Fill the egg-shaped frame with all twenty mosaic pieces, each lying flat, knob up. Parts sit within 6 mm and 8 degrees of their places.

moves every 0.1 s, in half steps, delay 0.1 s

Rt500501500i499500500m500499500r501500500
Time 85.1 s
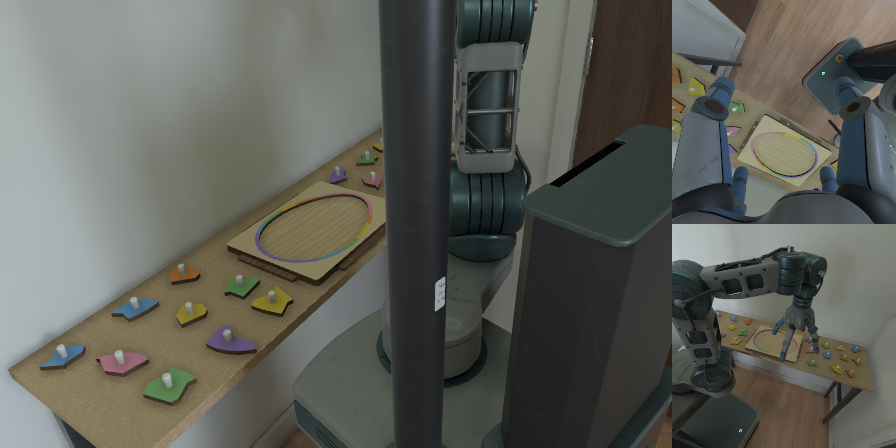C531 R544590508500600500425500434160t500407658i593500658m500593658r407500658e547534438

R489502497t500512500i488500500m500488500r512500500e513502501
R469504495e536504506
R456508491t500511499i489500499m500489499r511500499e540508513
R466508492t500511499i490500499m500490499r510500499e523506511
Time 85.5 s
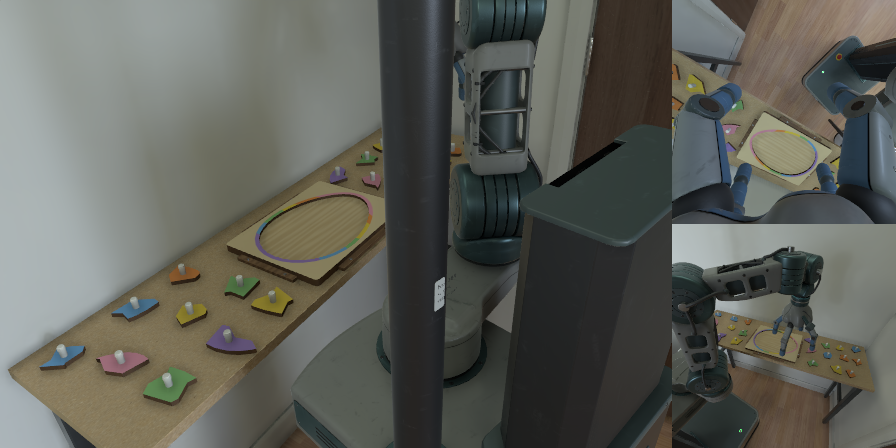C531 R539590507501600500425501434143t500419658i581500658m500581658r419500658e552535439

R484508496t500512500i489500500m500489500r511500500
Rt500512500i488500500m500488500r512500500
Rt500513500i488500500m500488500r512500500
Rt500512500i488500500m500488500r512500500
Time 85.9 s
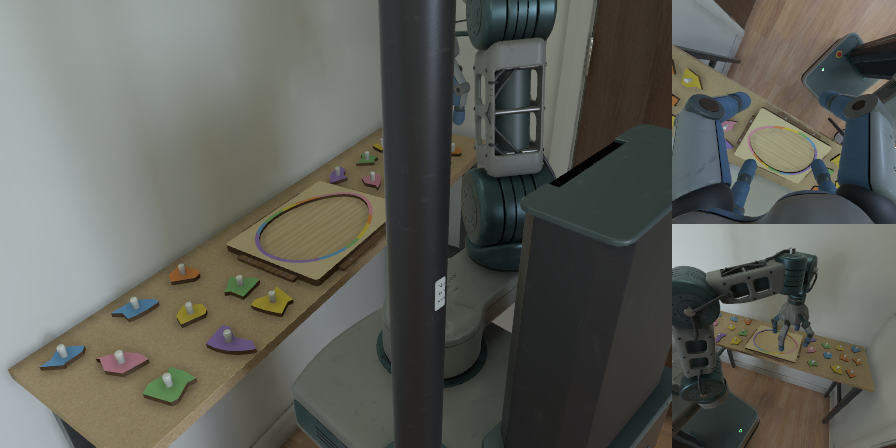C531 R537591506500600500425500434114t500435657i568500658m500568658r432500658e553535440

Rt500512500i488500500m500488500r512500500
Rt500512500i488500500m500488500r512500500
Rt500512500i488500500m500488500r512500500
Rt500512500i488500500m500488500r512500500
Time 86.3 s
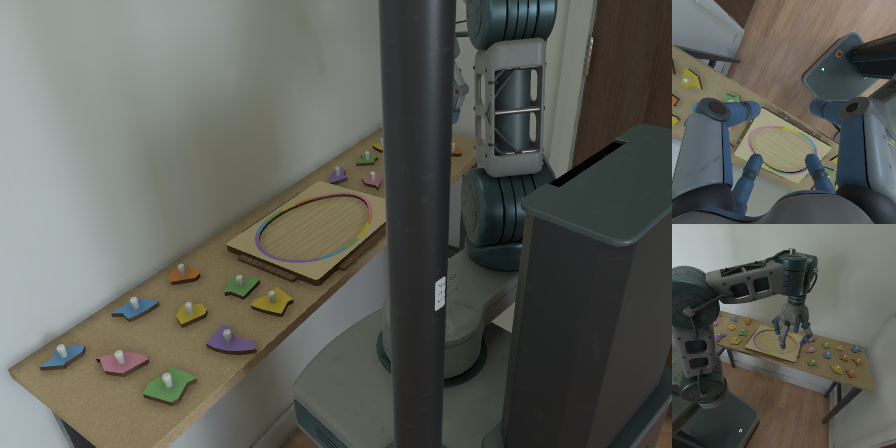C531 R537591506500600500425500434085t500450657i554500658m500554658r446500658e553535440

R497500500t500512500i488500500m500488500r512500500
R474504495t500512500i488500500m500488500r512500500
R426510482497500503500t500512500i487500500m500487500r513500500e477498492
R369520461497500506500t500512500i487500500m500487500r513500500
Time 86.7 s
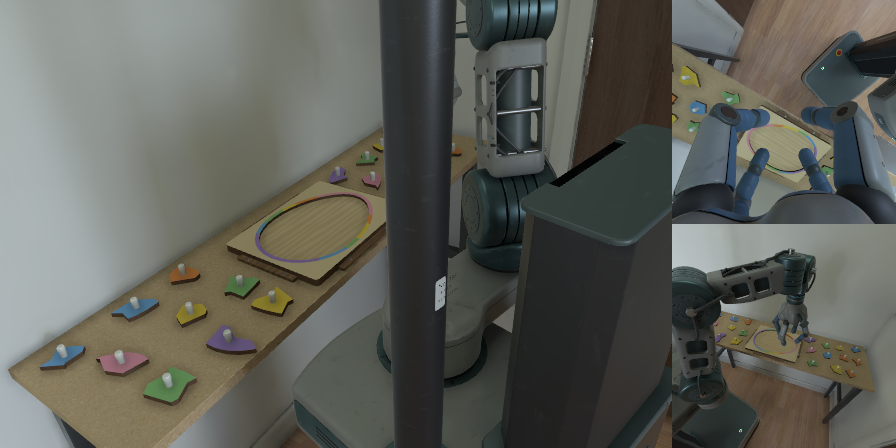C531 R530592504499600499425499434055t500465658i540500658m500539658r461500658e552535439

R324530432496500504500t500512500i487500500m500487500r513500500
R312540398494500503500t500505500i487500500m500487500r513500500
R322550365t500505500i494500500m500494500r506500500
R349558348497500500500t500503500i494500500m500494500r506500500
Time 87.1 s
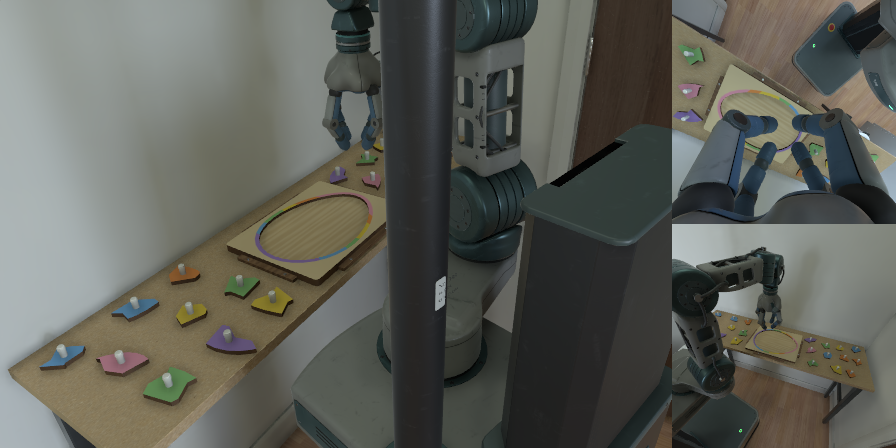C531 R492601484497600497425496434031t500476658i525500658m500525658r475500658e544534435

R389560347500500497500t500504499i495500498m500495498r505500498
R428556364503500497500t500501500i498500500m500498500r502500500
R458548393504500498500i499500500m500499500r501500500
R481536427504500498500e504508510
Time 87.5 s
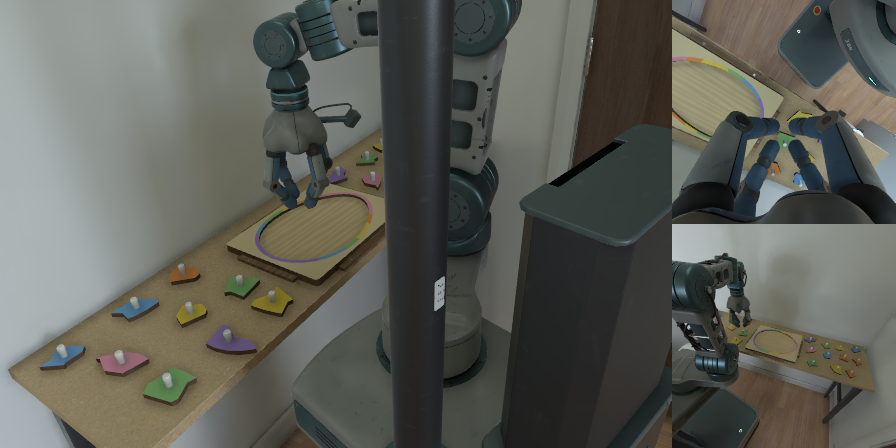C531 R475612456500600499425499434025t500478657i522500657m500522657r478500657e542534436

R492522459i499500500m500499500r501500500e502508507
Re500504503
R500500497
hold
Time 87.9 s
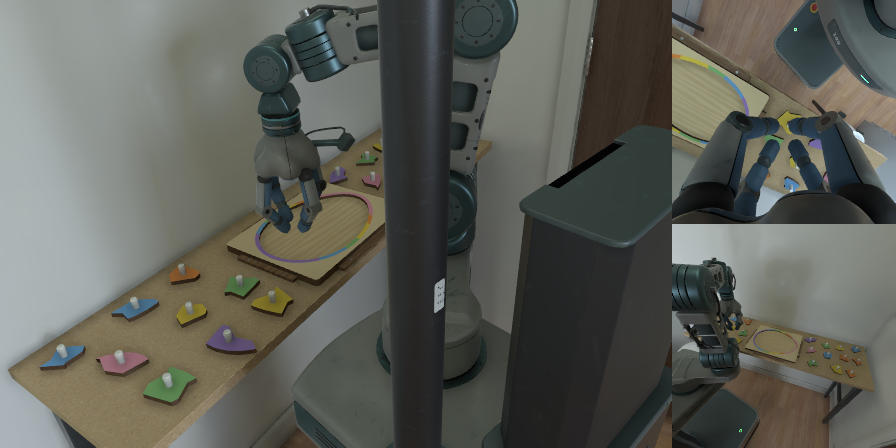C531 R474615451500600500425500434024t500478658i521500657m500522657r478500657e543535437

hold
hold
R500490500e501490499
R500472500e503476500
R500458500e501468499
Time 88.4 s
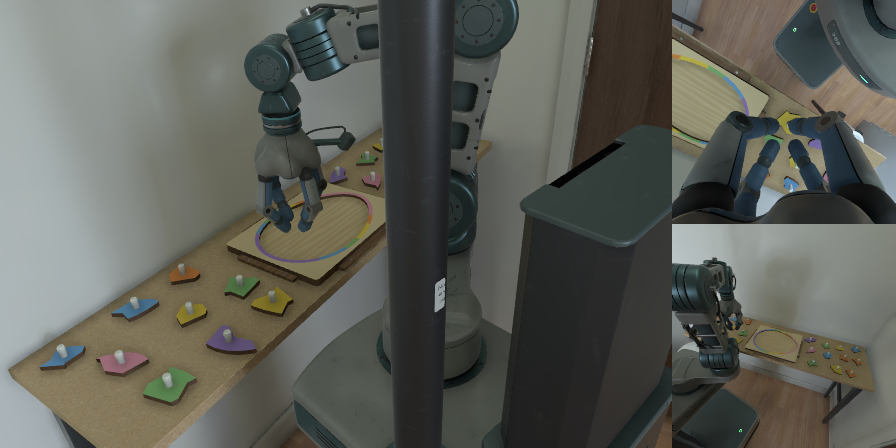C531 R474613451500600500425500434024t500478658i521500657m500521657r479500657e543533436

R500458500e503468500
R500466500e501468501
R500476500e499466501
Re497476500
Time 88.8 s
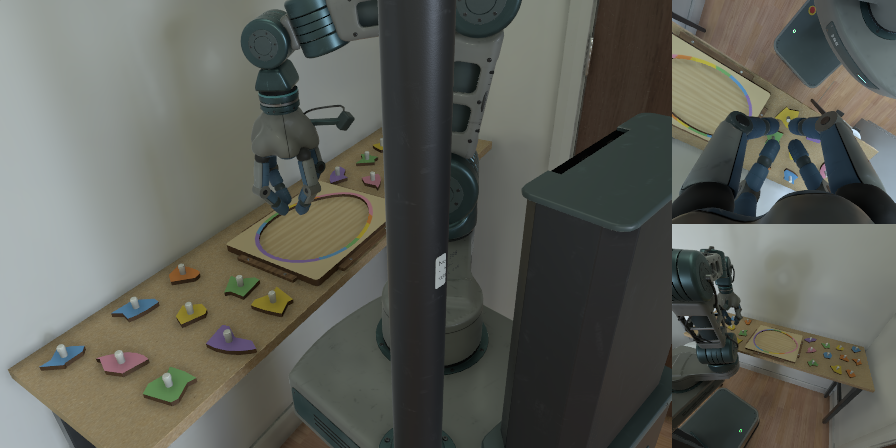C531 R474605451500600500425500434024t500478658i521500657m500521657r479500657e543526436

hold
R500500500
hold
hold
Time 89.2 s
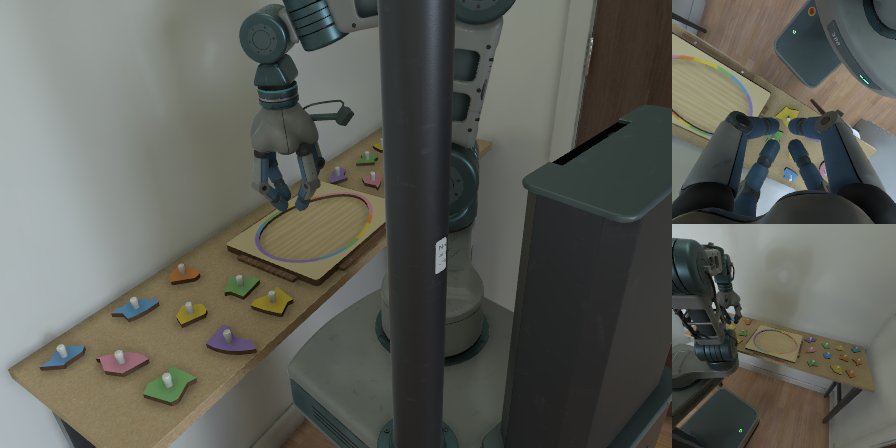C531 R474605451500600500425500434024t500478658i521500657m500521657r479500657e543525436

B500500499
B500500495
B500500487
B500500477
B500500468
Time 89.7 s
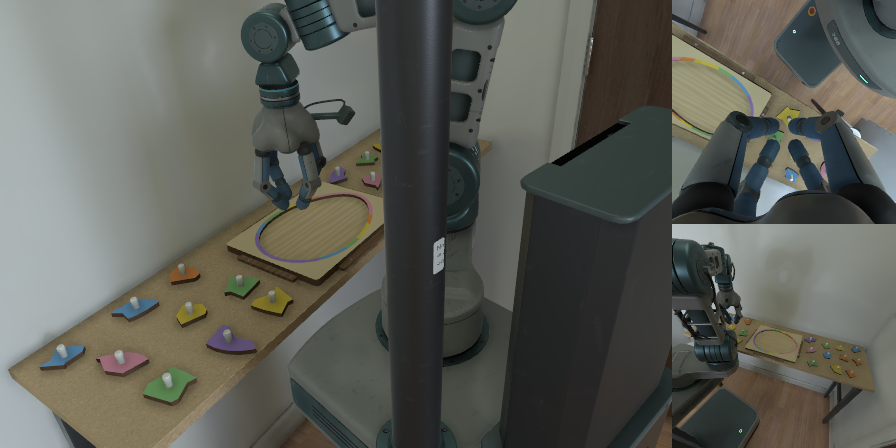C531 R475604453500600500423500436024t500478658i521500657m500521657r479500657e544525436

B500500461
R501500501 B500500454
B500500448
B500500442
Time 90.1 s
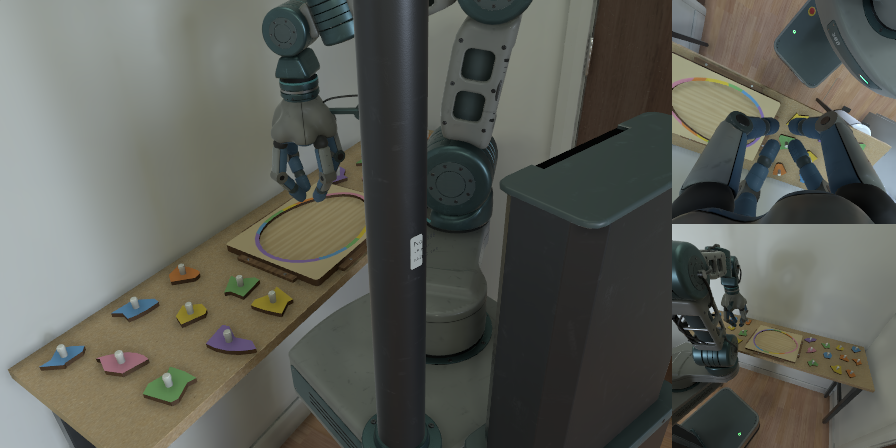C531 R483604458500600500417500444024t500478658i521500657m500521657r479500657e549525435

B500500437
B500500431
B500500427
B500500424
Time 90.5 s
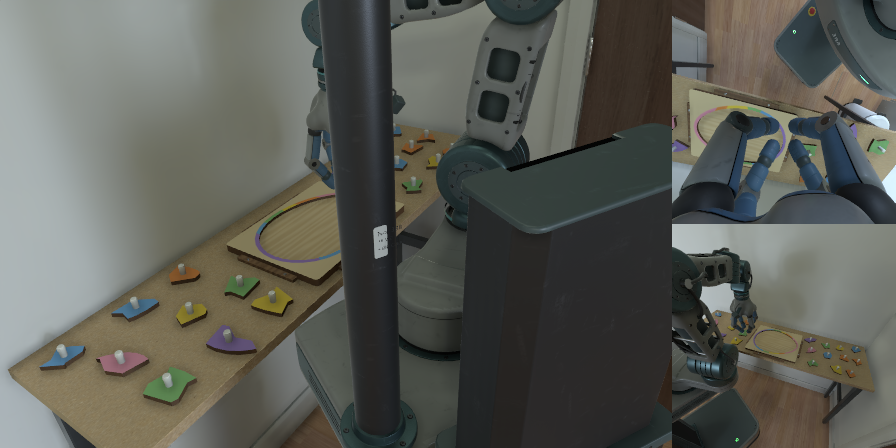C531 R500605468500600500407500464024t500478658i521500657m500521657r479500657e561525429

B500500421
B500500419
B500500418
B500500419
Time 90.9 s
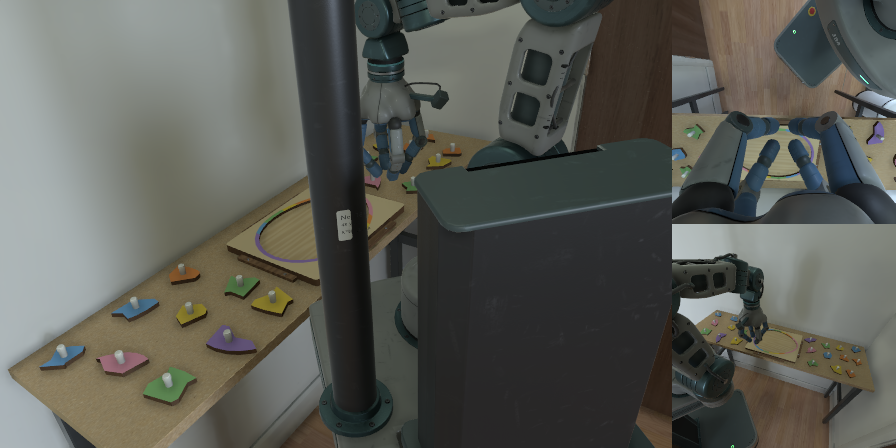C531 R521604474500600500401500488024t500478658i521500657m500521657r479500657e570525421

B500500420
B500500421
B500500424
B500500428
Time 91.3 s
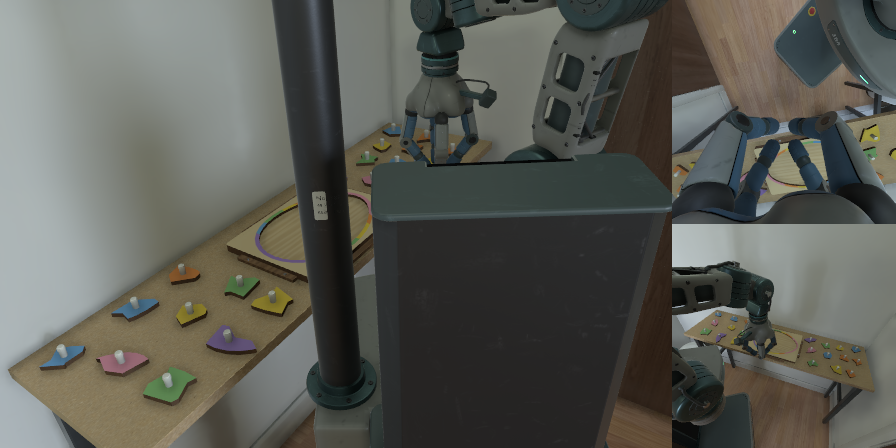C531 R542604474500600500401500512024t500478658i521500657m500521657r479500657e577525412

B500500433
B500500437
B500500443
B500500450
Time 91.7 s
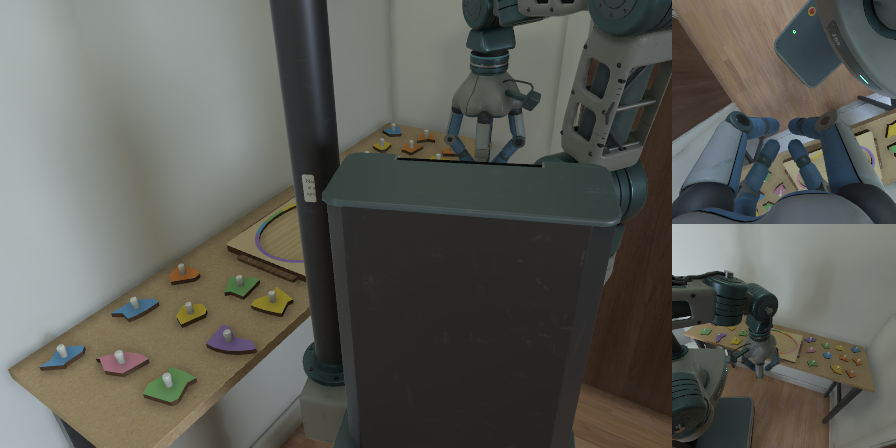C531 R560604471500600500405500532024t500478658i521500657m500521657r479500657e581525402

B500500458
B500500465
B500500472
B500500480
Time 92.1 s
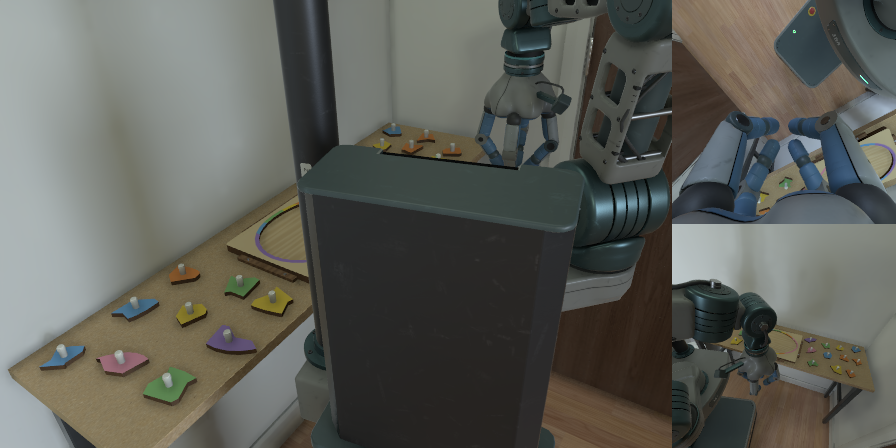C531 R570604467500600500410500544024t500478658i521500657m500521657r479500657e583525397

B500500488
R497500500 B502500496
B510500500
B523500501
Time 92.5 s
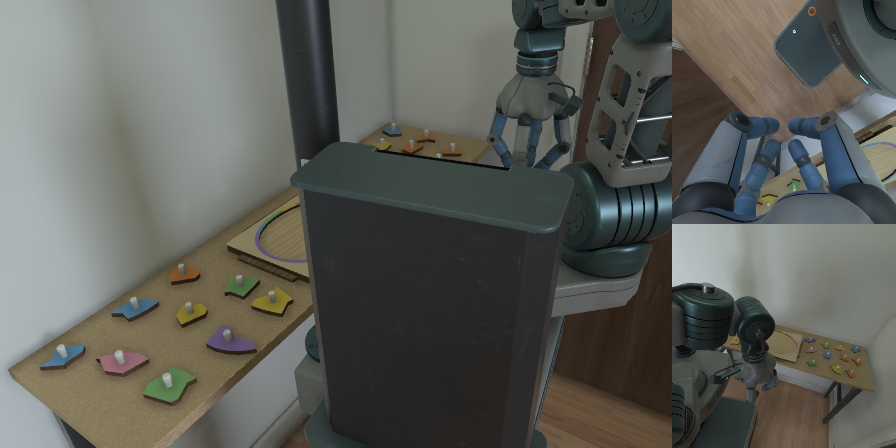C531 R573604466500600500412500547024t500478658i521500657m500521657r479500657e584525397

B537500501
B548500500
B555500500
R501500501 B558500499
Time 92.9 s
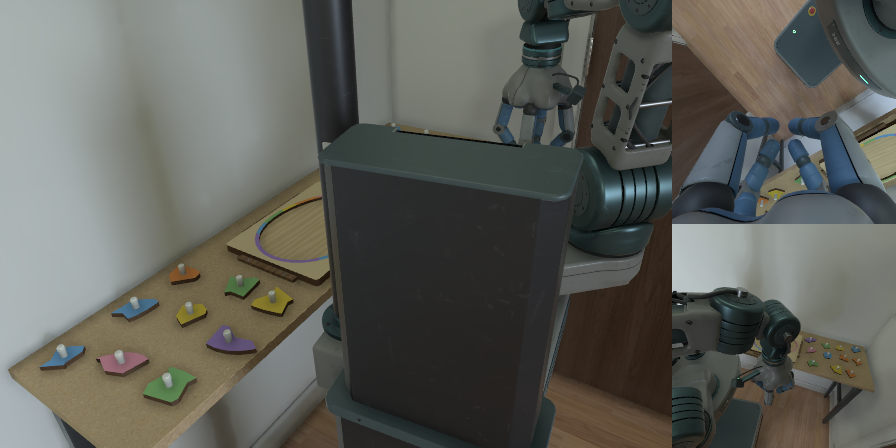C531 R581604482500600500412500547024t500478658i521500657m500521657r479500657e593525415

B557500499
B551500499
B542500500
B531500500
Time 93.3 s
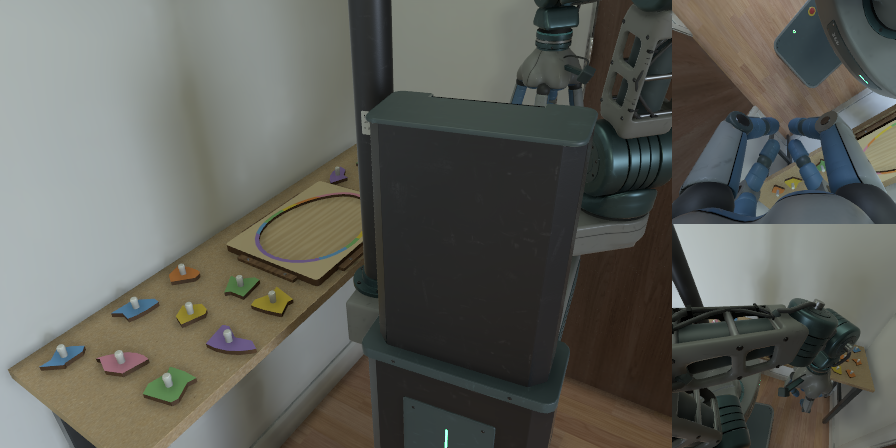C531 R592605503500600500412500547024t500478658i521500657m500521657r479500657e604525435

B517500500
B505500501
B500500506
B501500514
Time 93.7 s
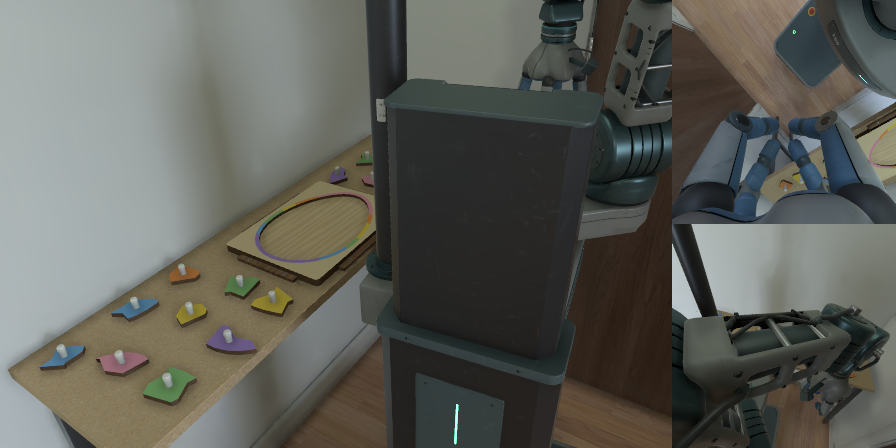C531 R595604508500600500412500547024t500478658i521500657m500521657r479500657e606525439

B504500523
B505500530
R499500501 B506500536
B507500542
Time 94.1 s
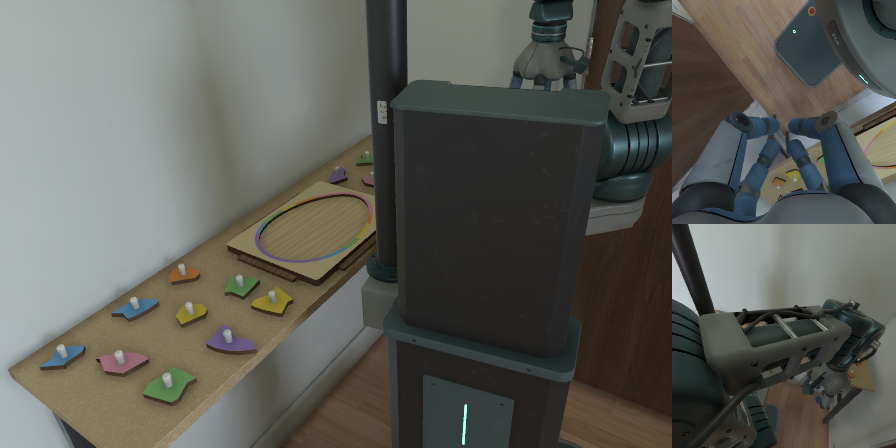C531 R590604513500600500408500540024t500478658i521500657m500521657r479500657e606525445

B508500548
B509500554
B510501559
B511501564
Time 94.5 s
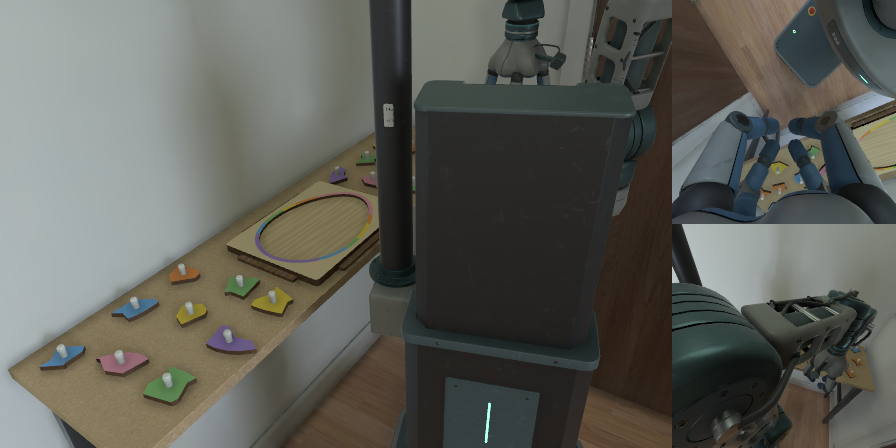C531 R580604519500600500404500528024t500478658i521500657m500521657r479500657e605525454

B512501568
B513501571
B513501575
B513501578
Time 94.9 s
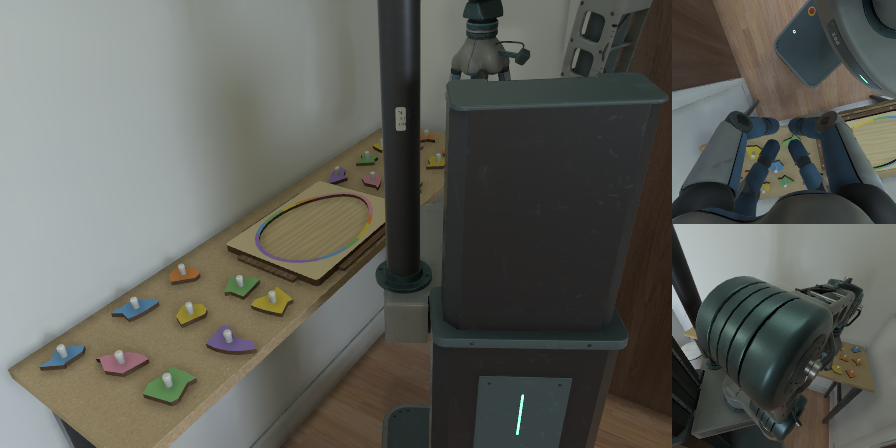C531 R560604528500600500400500504024t500478658i521500657m500521657r479500657e599525472

R499500499 B513501580
B514501582
B514501583
B514501583
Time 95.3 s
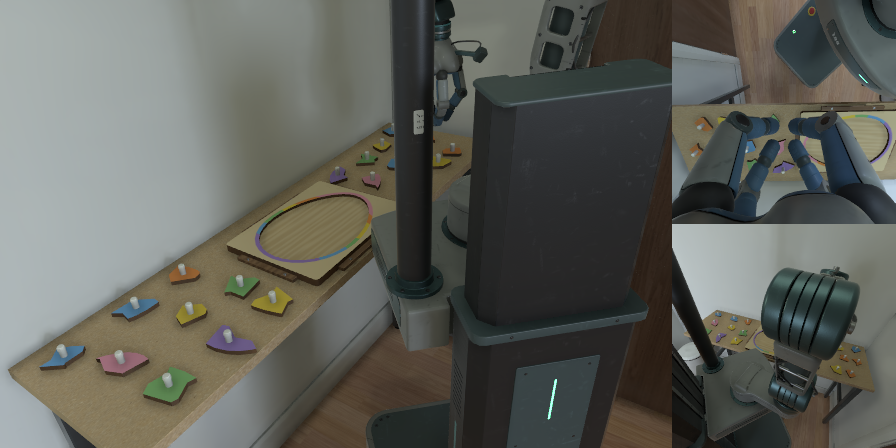C531 R541604531500600500402500483024t500478658i521500657m500521657r479500657e592525483

B514501582
B514501580
B514501578
B513501576
